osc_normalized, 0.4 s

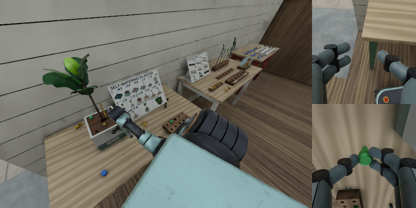R 483 -312 920, -5 -15 -99, 94 -33 0, 14, tips 0 -16 145, 12 15 146, -12 16 147. L 308 243 955, 78 -6 -63, -17 -98 -11, 42, tips 0 30 146, 12 -29 147, -12 -29 146. Base. Head -56 43. Camera 98 -68 1601, 41 -60 -69, -83 -56 0

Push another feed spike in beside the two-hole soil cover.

[0.265, 0.468, 0.250, -0.034, 0.008, 0.272, 0.99, 0.000, 0.000, 0.000, 0.000, 0.000, 0.000, 0.000, 0.000, 0.000, 0.000, 0.000, 0.000, 0.000, 0.000, 0.000, 0.33, 0.000, 0.000, 0.000, 0.000, 0.000, 0.000, 0.000, 0.000, 0.000, 0.000, 0.000, 0.000, 0.000, 0.000]
